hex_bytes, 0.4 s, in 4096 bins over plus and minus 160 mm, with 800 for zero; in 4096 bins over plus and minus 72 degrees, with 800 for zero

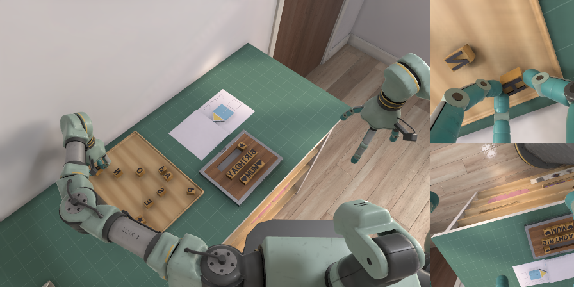R 421 739 499, 0 100 0, -100 0 1, 142, tips 0 -82 147, 71 41 147, -71 41 147. L -399 1000 548, 0 100 0, -65 0 -76, 18, tips 0 34 147, 7 -5 146, -8 -5 147. Base. Camera 1046, 1 84 54, 100 -1 0

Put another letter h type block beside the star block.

80080080080080080000080080080080080080080080080095D66B70380A7EB8DCF92800800800800800800800800800800800800
